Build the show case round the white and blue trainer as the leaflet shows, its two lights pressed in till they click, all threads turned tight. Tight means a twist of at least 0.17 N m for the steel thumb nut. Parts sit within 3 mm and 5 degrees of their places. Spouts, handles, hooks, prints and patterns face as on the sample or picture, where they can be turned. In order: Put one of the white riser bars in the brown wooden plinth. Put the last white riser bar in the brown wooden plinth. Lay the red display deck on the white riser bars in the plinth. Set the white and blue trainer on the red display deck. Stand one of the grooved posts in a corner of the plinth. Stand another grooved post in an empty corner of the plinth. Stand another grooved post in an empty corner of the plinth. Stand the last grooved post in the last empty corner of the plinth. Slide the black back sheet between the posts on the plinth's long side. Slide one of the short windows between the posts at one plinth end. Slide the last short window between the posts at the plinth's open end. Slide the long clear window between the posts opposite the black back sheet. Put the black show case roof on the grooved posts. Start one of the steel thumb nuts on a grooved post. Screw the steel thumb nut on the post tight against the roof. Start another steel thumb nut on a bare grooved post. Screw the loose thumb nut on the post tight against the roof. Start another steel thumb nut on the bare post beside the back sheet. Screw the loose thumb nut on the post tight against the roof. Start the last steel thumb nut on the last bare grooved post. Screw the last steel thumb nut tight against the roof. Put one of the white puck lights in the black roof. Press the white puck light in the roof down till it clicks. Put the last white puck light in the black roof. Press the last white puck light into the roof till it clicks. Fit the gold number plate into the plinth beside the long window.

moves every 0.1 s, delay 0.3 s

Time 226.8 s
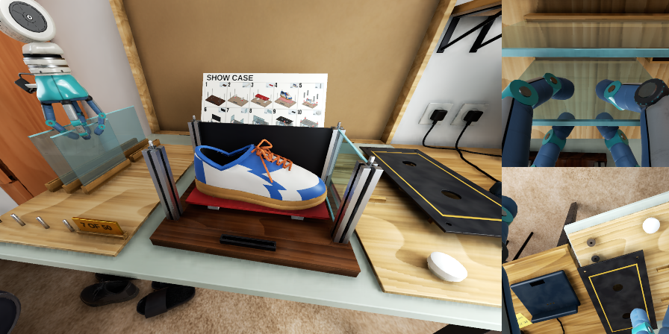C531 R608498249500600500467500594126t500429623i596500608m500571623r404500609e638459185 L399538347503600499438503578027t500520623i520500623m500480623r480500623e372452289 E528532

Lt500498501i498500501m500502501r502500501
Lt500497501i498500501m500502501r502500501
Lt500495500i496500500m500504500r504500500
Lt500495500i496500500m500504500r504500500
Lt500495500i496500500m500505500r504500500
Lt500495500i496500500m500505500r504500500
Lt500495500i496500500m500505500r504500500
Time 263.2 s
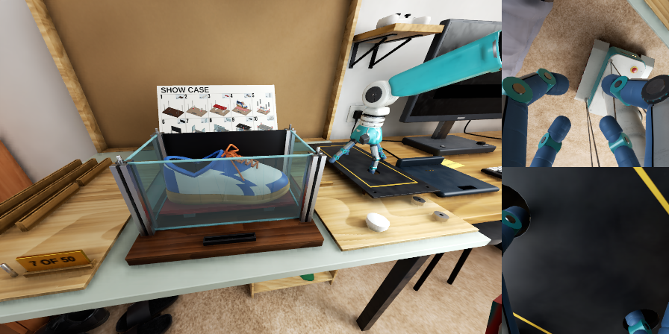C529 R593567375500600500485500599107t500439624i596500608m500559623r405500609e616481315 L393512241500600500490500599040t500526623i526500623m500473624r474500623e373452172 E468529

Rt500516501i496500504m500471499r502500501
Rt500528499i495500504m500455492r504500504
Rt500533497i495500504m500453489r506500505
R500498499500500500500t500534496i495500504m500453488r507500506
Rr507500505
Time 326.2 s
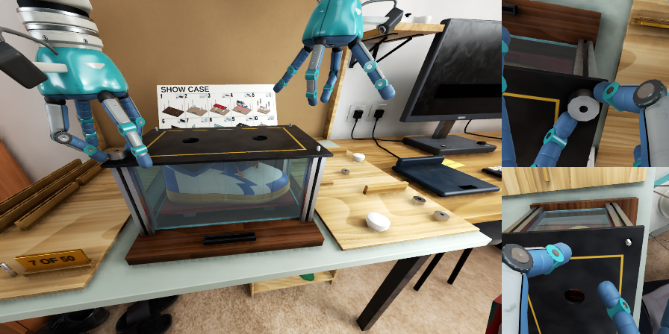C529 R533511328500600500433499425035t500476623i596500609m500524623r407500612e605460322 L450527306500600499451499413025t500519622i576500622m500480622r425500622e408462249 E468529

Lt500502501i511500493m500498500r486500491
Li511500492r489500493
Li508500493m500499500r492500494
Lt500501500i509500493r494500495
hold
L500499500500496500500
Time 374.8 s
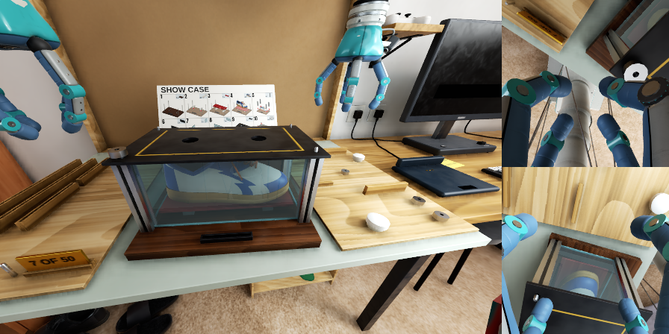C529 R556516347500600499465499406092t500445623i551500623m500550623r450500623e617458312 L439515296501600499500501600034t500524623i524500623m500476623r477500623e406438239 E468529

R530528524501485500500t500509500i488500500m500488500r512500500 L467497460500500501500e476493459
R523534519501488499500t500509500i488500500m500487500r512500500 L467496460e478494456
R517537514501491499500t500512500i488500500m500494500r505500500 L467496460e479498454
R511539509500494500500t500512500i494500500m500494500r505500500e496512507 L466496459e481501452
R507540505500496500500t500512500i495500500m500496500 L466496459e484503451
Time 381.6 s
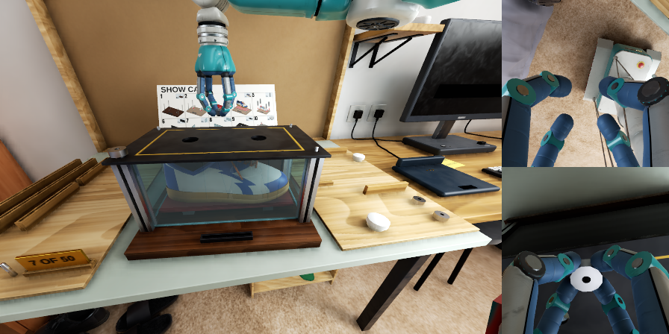C529 R480521353499600500566501425018t500486623i515500622m500517622r484500623e549473332 L394511241500600500500500600034t500524623i524500623m500476623r477500623e378438173 E468529

R456501492500494500500
R466501494501495501500
R477500495501497501500
R489499498
hold
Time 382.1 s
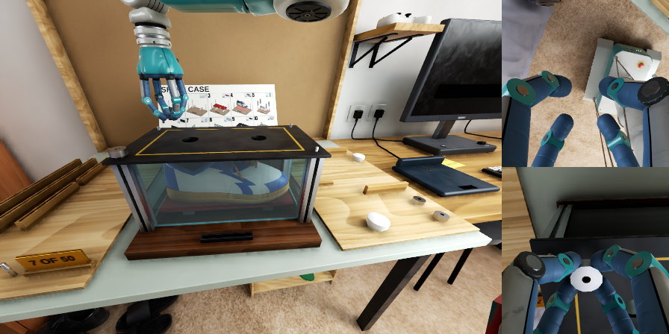C529 R453522348500600499575500434018t500486623i515500622m500517622r484500623e518472318 L394511241500600500500500600034t500524623i524500623m500476623r477500623e378438173 E468529

R500498500500500500500
hold
hold
R501502500
R502505501
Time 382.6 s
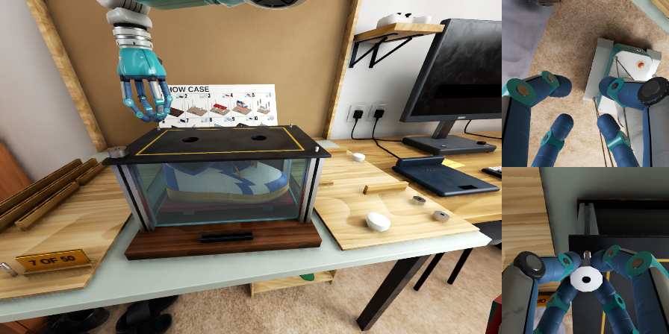C529 R446522348499600500577501436018t500486623i515500622m500517622r484500623e508471310 L394511241500600500500500600034t500524623i524500623m500476623r477500623e378438173 E468529

R501506500
R500505500t500519488m499473483
R500504499m499473483
R501503499m499473483
R501503499m499473483
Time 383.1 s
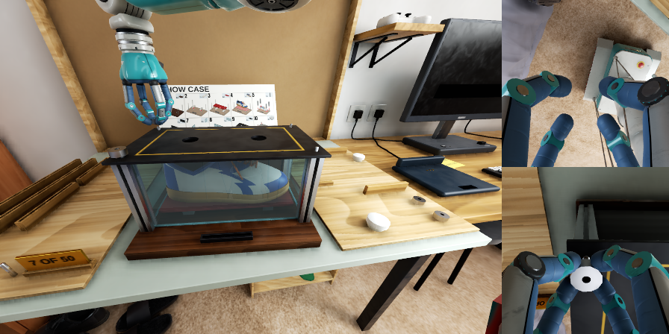C529 R446524348499600500577501436018t500486623i515500622m500517622r484500623e508472310 L394511241500600500500500600034t500524623i524500623m500476623r477500623e378438173 E468529

R500503499m499473483
Rm499473483
Rm499473483
Rm499473483
Rm499473483
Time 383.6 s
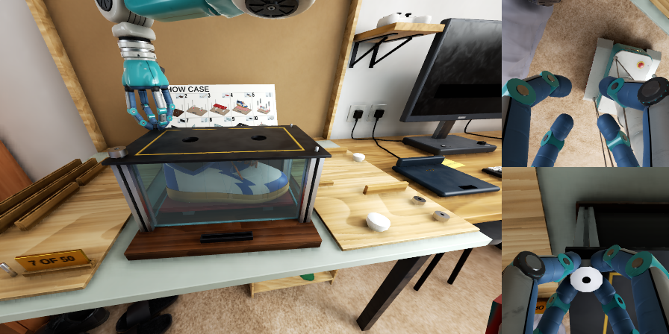C529 R446527348499600500577501436018t500486623i515500622m500517622r484500623e508473309 L394511241500600500500500600034t500524623i524500623m500476623r477500623e378438173 E468529

R500500498500502500500m499473483
R500500498500511500500m498473483
R500500498500523500500m498473483
R500500498500538500500m498473483
R500500498500549500500m498473483
R500500498499555500500m498473483
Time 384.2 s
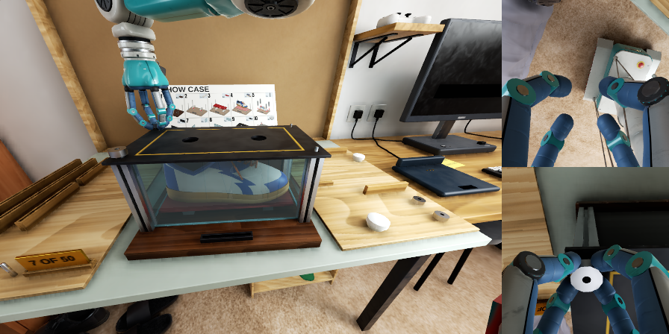C529 R446527348499600501572501431018t500486623i515500622m500517622r484500622e508474310 L394511241500600500500500600034t500524623i524500623m500476623r477500623e378438173 E468529

R500500498499553500500t500519489m498473483
R501499498500539499500m498473483e503498501
R502499498500529500500m498473483
R502499498500536500500m498473483
R501499498499548500500m498473483
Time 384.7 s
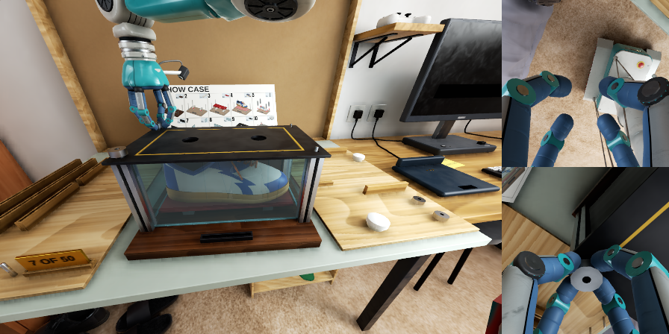C529 R446527348499600501494500400018t500486623i515500622m500517622r484500622e508474310 L394511241500600500500500600034t500524623i524500623m500476623r477500623e378438173 E468529

R501499498499554500500m498473483
R501499498500555500500m498473483
R501499498500555500500m498473483
R501499498499552500500m498473483
R501499498499540500500m498473483r527501481
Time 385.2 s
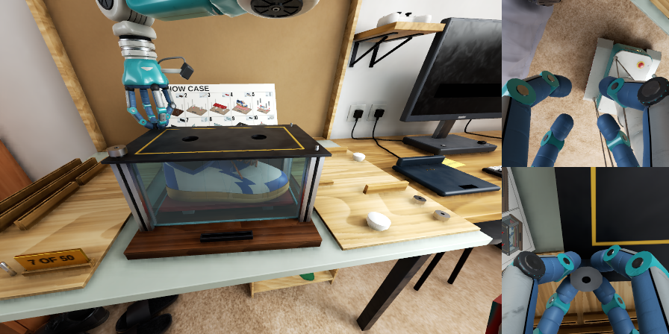C529 R447526348499600500426500433018t500486623i515500622m500517622r484500623e510473311 L394511241500600500500500600034t500524623i524500623m500476623r477500623e378438173 E468529

R501499497500529499500m498473483e500498499
R501499497500535499500m498473483
R501499497500547500500i475501484m498473483
R501499497500552500500i475501484m498473483
R501499498499554500500i475501484m498473483
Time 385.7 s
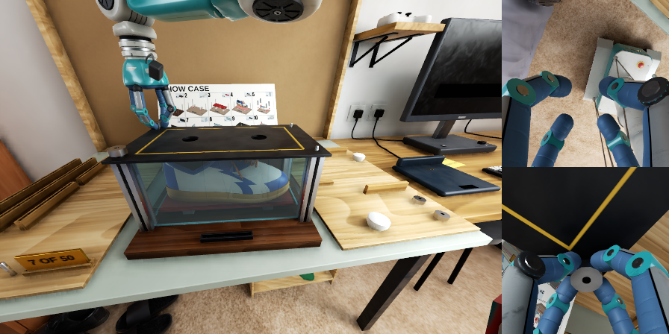C529 R447527348499600501401499511018t500486623i515500622m500517622r484500622e510474312 L394511241500600500500500600034t500524623i524500623m500476623r477500623e378438173 E468529

R501499498500555500500i475501484m498473483r528501482
R501499498500553500500i475501484m498473483r527501482e501497502
R500499498500539500500i475501484m498473483r527501482
R499499498500529500500i475501483m498473483r527501482
R500499498499535500500i475501483m498473483r527501482
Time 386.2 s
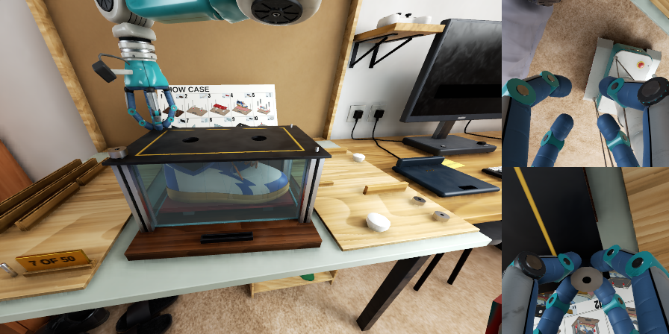C529 R447527347499600501453499588018t500486623i515500622m500517622r484500622e510475312 L394512241500600500500500600034t500524623i524500623m500476623r477500623e378438173 E468529

R500499498499547500500i475501484m498473483r527501482
R500499498500553500500i475501483m498473483r527501482
R500499497500554500500i475501483m498473483r527501482
R500499497500555500500i474501483m498473483r527501482
R501499497500552500500i474501483m498473483r527501482
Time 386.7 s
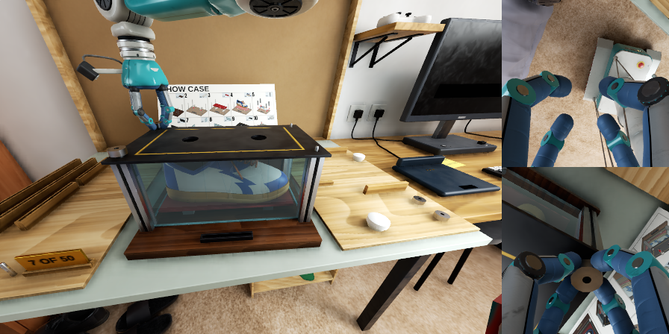C529 R446527347499600500527500596018t500486623i515500622m500517622r484500622e509473310 L394511241500600500500500600034t500524623i524500623m500476623r477500623e378438173 E468529

R500499498500539500500i474501483m498473483r527501482
R500499499499528500500t500514492i480501488m498479488r521501487
R500499499500535499500t500505498i493500497m499492497r508500497
R500499499500543499500t500499500i501500500m500501500r499500500
R500499498500530500500t500498500i502500500m500502500r498500500
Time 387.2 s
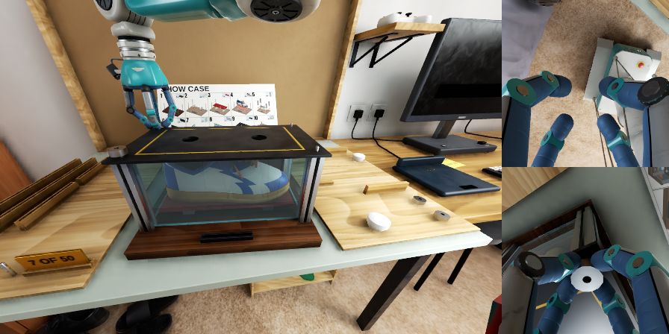C529 R446527348499600501593501536018t500486623i515500622m500517622r485500622e509474311 L394511241500600500500500600034t500524623i524500623m500476623r477500623e378438173 E468529

R500500498500512500500t500497500i502500500m500503500r497500500
Rt500496500i503500500m500503500r496500500
Rt500494500i504500500m500505500r496500500
R501498500i505500500m500503500
R501498500500498501500i503500500m500501500r498500500
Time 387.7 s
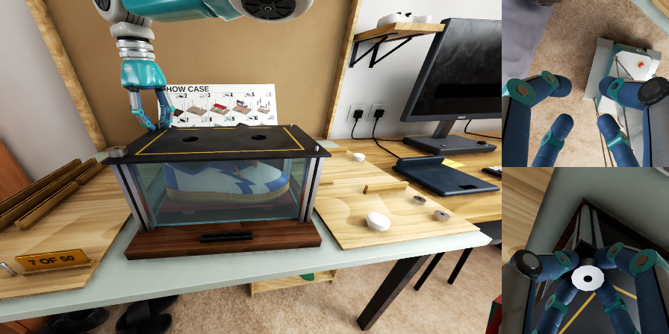C529 R446527348500600500599500484024t500483623i519500623m500520623r482500623e507474309 L394511241500600500500500600034t500524623i524500623m500476623r477500623e378438173 E468529

R502497500500492501500i501500500
R502496500500485500500i499500500
R502497500500479500500
R500498499500473500500
R501499500500462500500
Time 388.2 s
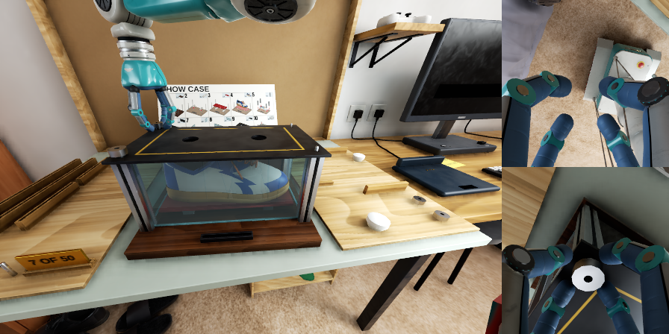C529 R446527348499600500599501489033t500477623i524500623m500523623r478500623e509474310 L394511241500600500500500600034t500524623i524500623m500476623r477500623e378438173 E468529

R500498499500452501500e500498501
R501498499500448501500
R501498499501448500500
R501499499500447500500
R500498499500447500500
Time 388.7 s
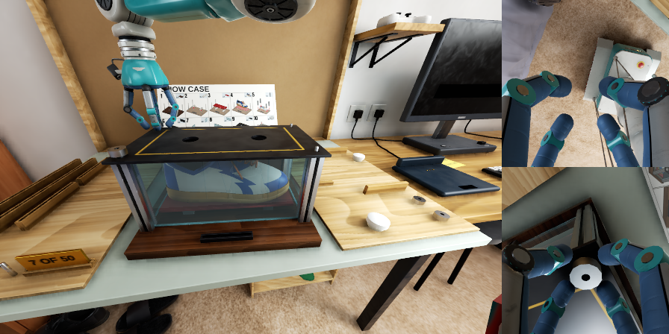C529 R446527348499600500587501549033t500477623i523500623m500523623r478500623e509474310 L394511241500600500500500600034t500524623i524500623m500476623r477500623e378438173 E468529

R500498500500447500500
R501499500500447500500
R500498499500446501500
R501499499500447501500
R501499499500448500500e499498500
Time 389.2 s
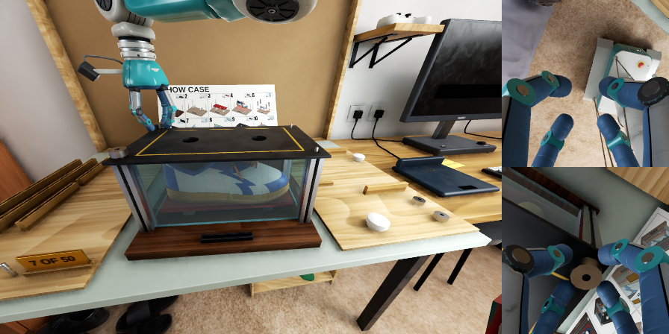C529 R446527348499600500506500600033t500477623i523500623m500523623r478500623e509474310 L394512241500600500500500600034t500524623i524500623m500476623r477500623e378438173 E468529

R500498499500447500500
R500497499500447500500
R501499499500446500500
R501499500500447500500
R501499500500447500500
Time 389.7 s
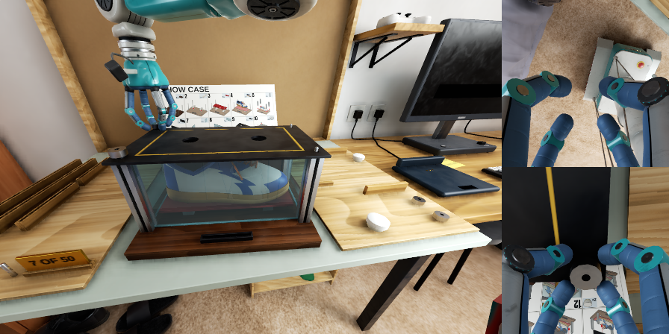C529 R446527348499600500425499566033t500477623i523500623m500523623r478500623e509474310 L394512241500600500500500600034t500524623i524500623m500476623r477500623e378438173 E468529

R500498499500447501500
R500498499500447501500
R501499499500447500500
R500499499501447500500e501497501
R500498499500447501500
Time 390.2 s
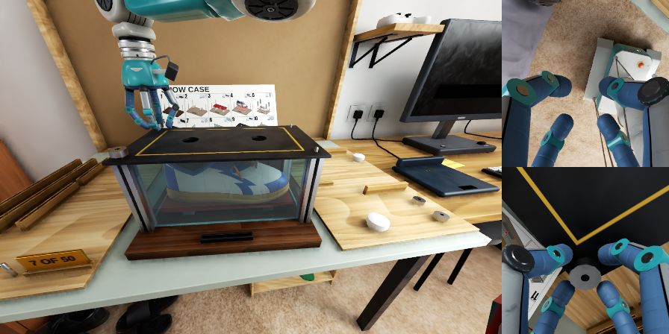C529 R446527348499600500407499462033t500477623i523500623m500523623r478500623e509474310 L394512241500600500500500600034t500524623i524500623m500476623r477500623e378438173 E468529

R501498500500447500500
R501499499500448500500
R500498499500447500500t500505500i496500500m500496500r503500500
R501498500500447501500r504500500
R500498499500451501500t500505500i495500500m500495500
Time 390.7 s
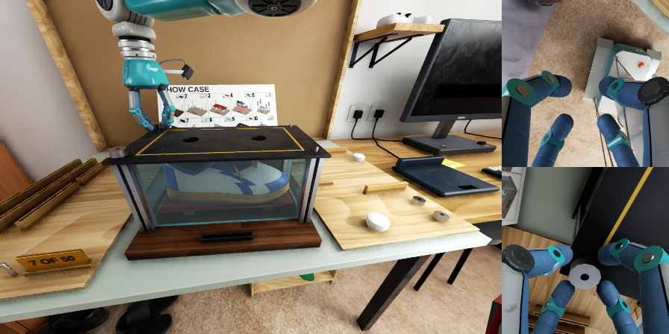C529 R446527348499600500483500401033t500477623i523500623m500523623r478500623e509473310 L394511241500600500500500600034t500524623i524500623m500476623r477500623e378438173 E468529

R501499499500470500500t500506500i495500500m500495500r504500500
R500499499501489500500t500501499i495500500m500495500r504500500
Rt500500499i497500500m500495500r504500500
R501499499500500500500t500503499i498500499m500498499r501500500
Rt500511496i487500494m500488494r511500495
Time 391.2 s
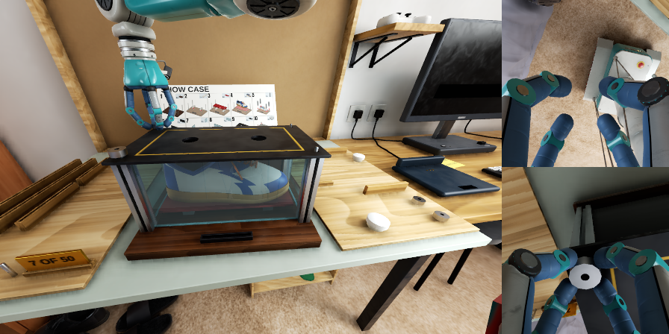C529 R446527348499600500564501423023t500482624i518500623m500518623r482500623e509474310 L394511241500600500500500600034t500524623i524500623m500476623r477500623e378438173 E468529

Rt500518491i477500486m500479487r521500487
R500498499500498500500t500516492i479500488m500480489r520500489
R500498499500489500500r519500489
R501498499500483500500m500481489
R501498499500497500500
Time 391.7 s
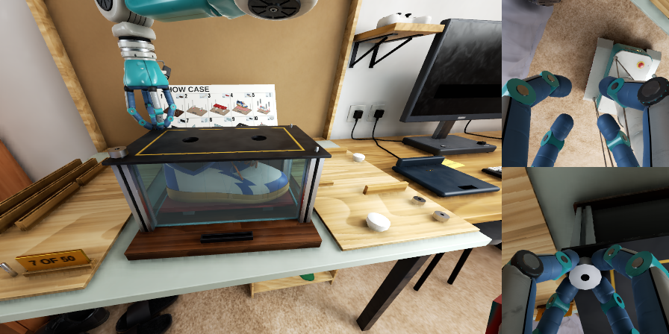C529 R446527348499600500565501424018t500484623i516500623m500516623r484500623e509474310 L394511241500600500500500600034t500524623i524500623m500476623r477500623e378438173 E468529

R501498499500518500500
R501498499500537500500
R501498499500550500500
R500498499500555500500e501497500
R500498499500555500500
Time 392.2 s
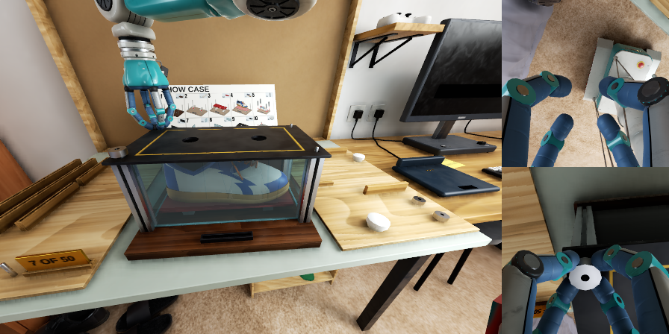C529 R446527348499600500566501425018t500484623i516500623m500516623r484500622e509474310 L394511241500600500500500600034t500524623i524500623m500476623r477500623e378438173 E468529

R501498499500555500500
R501498499500555500500
R501498499500556500500
R501498499500555500500
R501498499500555500500
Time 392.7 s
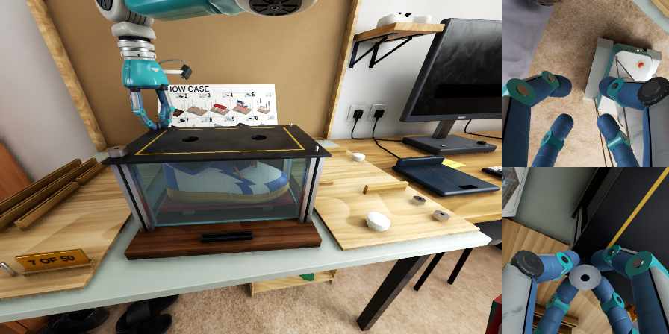C529 R446527348499600501474500403018t500484623i516500623m500516622r484500622e509473311 L394511241500600500500500600034t500524623i524500623m500476623r477500623e378438173 E468529

R501498499500554500500
R501498499499555500500
R501498499499555500500
R501497499500555499500t500515492i479500488m500479488r520500488e498497497
R501497499500555500500t500517490i477500486m500477486r522500486
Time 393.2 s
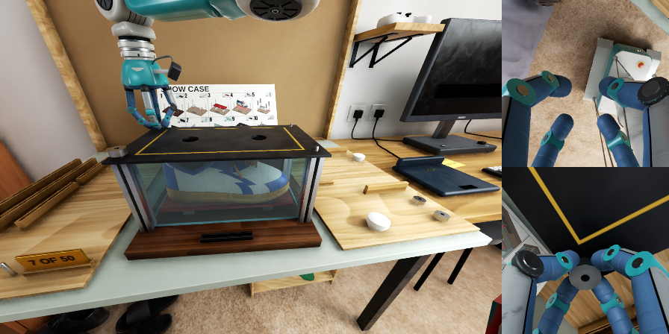C529 R446527348499600501403499474018t500484623i516500623m500516623r484500622e510474311 L394511241500600500500500600034t500524623i524500623m500476623r477500623e378438173 E468529

R501498499500556500500t500519489i474500483m500474483r525500484
R501497499500555500500t500518490i476500485m500476485r523500486
R500497499500555499500t500515492i479500488m500479488r519500489
R501497499500554500500t500517491i477500486m500477486r522500487
R501497499501555500500t500514493i481500489m500481489r518500490
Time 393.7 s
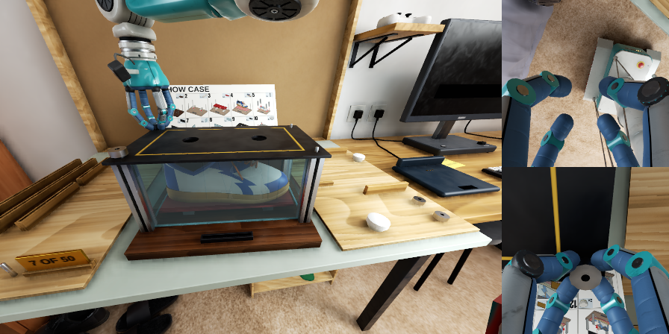C529 R446527348499600500429499570018t500485623i516500623m500516622r485500622e509474310 L394511241500600500500500600034t500524623i524500623m500476623r477500623e378438173 E468529

R501497499500556500500t500515492i479500488m500479488r520500489e502497502
R501497499500555500500t500517491i477500486m500477486r522500487
R501497499500555500500t500519489i474500483m500474483r525500484
R501497499500556500500t500520488i473500482m500473482r526500483
R501497499500556499500t500515492i480500489m500480489r519500489
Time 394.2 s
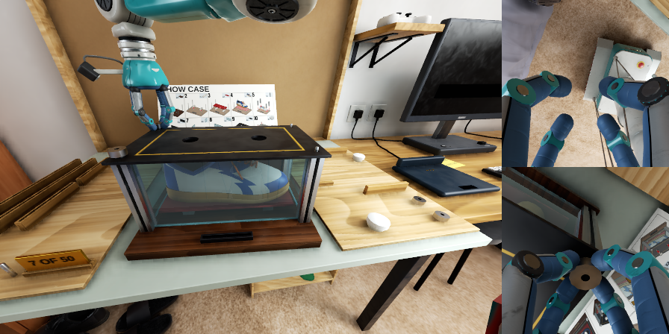C529 R446527348499600500525500597018t500484623i516500623m500516623r484500622e509474310 L394511241500600500500500600034t500524623i524500623m500476623r477500623e378438173 E468529

R501497499500554499500m500481489
R501497499500552500500t500511494i485500492m500485492r514500492
R501497499501544500500t500504499i494500498m500495498r505500498
R501497499501532500500t500499500i501500500m500501500r499500500
R500498499500517500500t500498500i502500500m500502500r499500500
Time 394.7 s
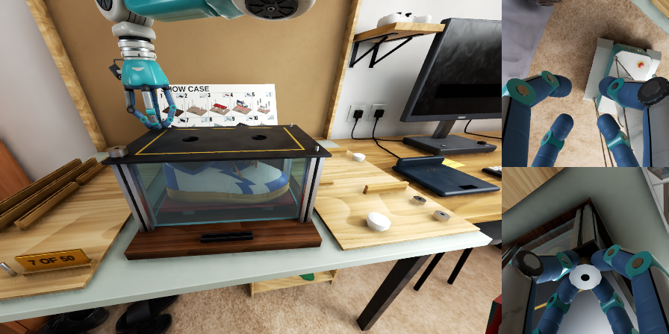C529 R446527348500600500596500527018t500484623i516500623m500515623r485500622e509474310 L394511241500600500500500600034t500524623i524500623m500476623r477500623e378438173 E468529

Rt500497499i503500499m500503499r497500499
R500498499500501500500t500497499i504500499m500503499r497500499
Rt500496500i504500500m500504500r495500500
Rt500497500r497500501
R501499499500498500500r498500501
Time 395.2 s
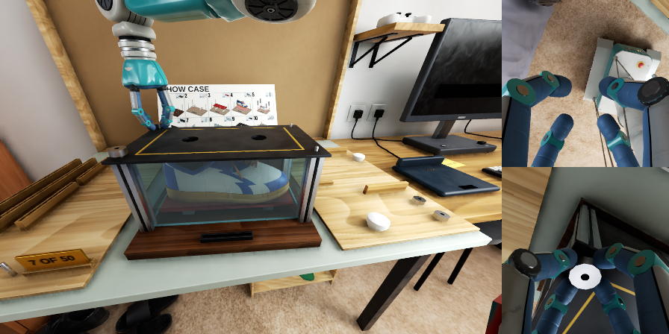C529 R446527348499600500598501478023t500482624i518500623m500518623r482500623e509474310 L394511241500600500500500600034t500524623i524500623m500476623r477500623e378438173 E468529

R501499498500492500500
R501498498500485500500
R501498498500479500500
R501498499500474500500e504497502
R501498499500463500500
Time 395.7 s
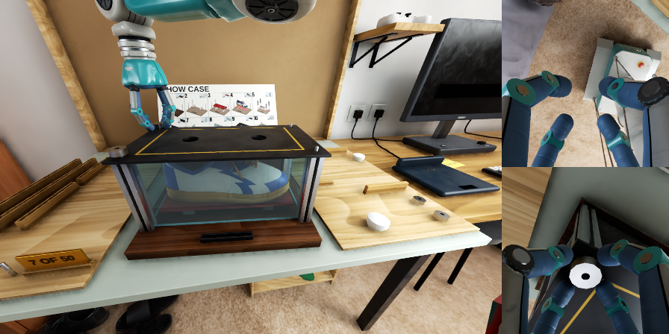C529 R446527348499600500599501483031t500477623i522500623m500522623r478500623e509474310 L394511241500600500500500600034t500524623i524500623m500476623r477500623e378438173 E468529

R501498499500453501500
R500498499500449501500
R501499500500448500500
R500499499500447500500
R500499499500448500500
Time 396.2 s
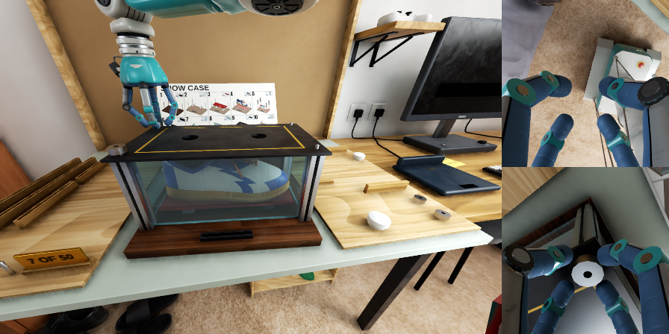C529 R447526347499600500590501543031t500477623i522500623m500522623r478500623e510473312 L394510241500600500500500600034t500524623i524500623m500476623r477500623e378438173 E468529

R501499499500448500500
R501498499500448501500
R500498499500448501500e502496501
R500499500500448500500
R501498499501448500500
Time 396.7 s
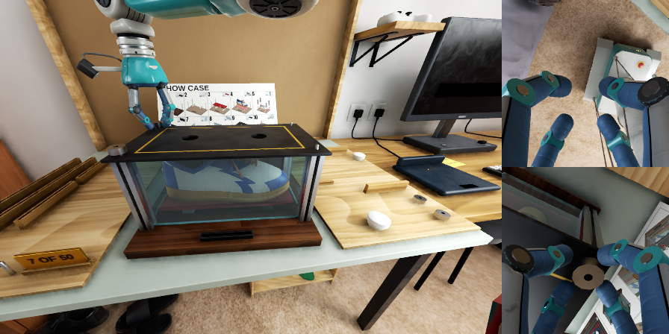C529 R447526347500600500513500599031t500477623i522500623m500522623r478500623e510473311 L394510241500600500500500600034t500524623i524500623m500476623r477500623e378438173 E468529

R500499498500448500500
R501498500500448500500
R500498499500448500500
R501498499500448500500
R501498499500448500500
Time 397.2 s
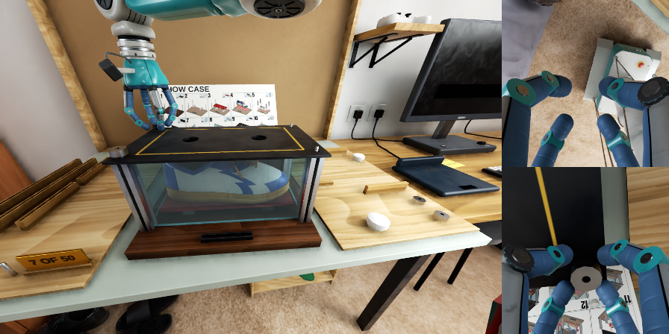C529 R447527347499600500424499565031t500477623i522500623m500522623r478500623e510473311 L394511241500600500500500600034t500524623i524500623m500476623r477500623e378438173 E468529

R501499500500448500500
R500499499500448501500
R500499499500447501500
R501498500500447500500
R501498499500448500500
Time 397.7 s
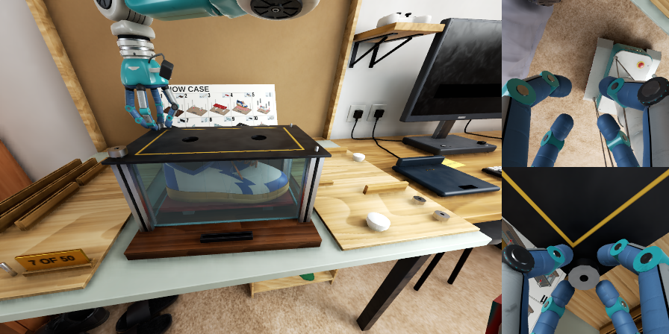C529 R447527347500600500404500473031t500477623i522500623m500522623r478500623e510474311 L394511241500600500500500600034t500524623i524500623m500476623r477500623e378438173 E468529

R500498499501448500500e501497501
R501499500501448500500
R500498499500447500500t500504500i496500500m500497500r504500500
R500499499499448500500t500505500m500496500r505500500
R500498499500452501500t500505500i495500500r505500500
